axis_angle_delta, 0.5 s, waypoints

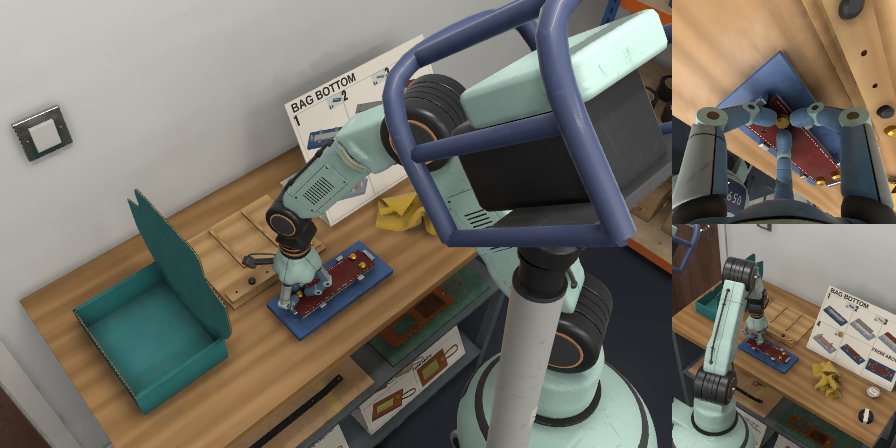R 426 151 35, -1 0 -100, 35 -94 0, 19, tips 0 -18 132, 14 8 132, -16 9 132. Base. Camera -162 612 1095, 48 -46 -75, -69 -73 0

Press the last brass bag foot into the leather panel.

position: 0.2 -0.4 2.7; rotation: -0.01 -0.02 -1.00 1.0; gripper: 2.2; thumb: 0.0 -0.1 0.0; index: 0.2 0.2 0.1; middle: -0.1 0.1 0.0
base: 0.0 0.0 0.0
